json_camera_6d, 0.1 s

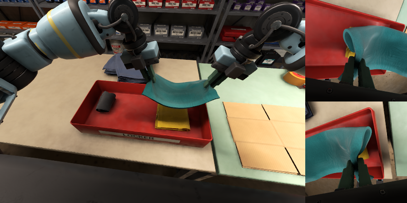R 200 -58 420, -32 54 78, 93 33 15, 10. L -6 -81 437, 31 63 71, 94 -8 -34, 10. Base. Head 7 52. Camera 1330, 0 -62 -78
{"right": {"position": [0.200, -0.058, 0.420], "rotation": [0.171, -0.773, 0.611, 0.934, 0.325, 0.151], "gripper": 0.010}, "left": {"position": [-0.006, -0.081, 0.437], "rotation": [0.158, -0.776, 0.611, 0.936, -0.079, -0.343], "gripper": 0.010}, "base": [0.000, 0.000, 0.000], "head": [0.120, 0.902]}

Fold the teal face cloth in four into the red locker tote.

{"right": {"position": [0.200, -0.058, 0.420], "rotation": [0.170, -0.773, 0.611, 0.934, 0.325, 0.151], "gripper": 0.006}, "left": {"position": [-0.006, -0.081, 0.436], "rotation": [0.158, -0.776, 0.610, 0.936, -0.078, -0.343], "gripper": 0.005}, "base": [-0.002, -0.013, 0.000], "head": [0.120, 0.901]}
